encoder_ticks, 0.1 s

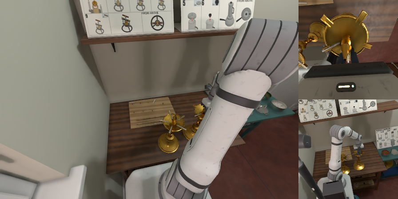R joints 42 16 121 -6 49 -39, 349 -287 273, -13 0 -99, 2 -100 0, 14. Torso joints 570. Base. Camera 3 135 823, 69 -14 -71, -19 -98 0
2528,2226,3419,1977,2610,1606,14,570,0,0,2048

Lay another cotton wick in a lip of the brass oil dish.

2532,2209,3419,1979,2626,1599,14,570,0,0,2048
